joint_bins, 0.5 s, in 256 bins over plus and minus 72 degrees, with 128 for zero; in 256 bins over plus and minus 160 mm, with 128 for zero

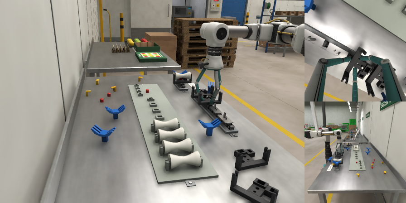R joints 97 137 -90 121 -91 92 -82, 140 -559 48, 0 0 -100, -40 -92 0, 36, tips 0 -22 198, 22 12 199, -22 12 199. Torso joints 294. Base. Camera 927 134 438, -53 -76 -37, -83 56 2

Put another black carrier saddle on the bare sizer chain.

127 121 145 132 138 141 144 72 128 123 129 131 130 128 125 130 129 128 128 128 128
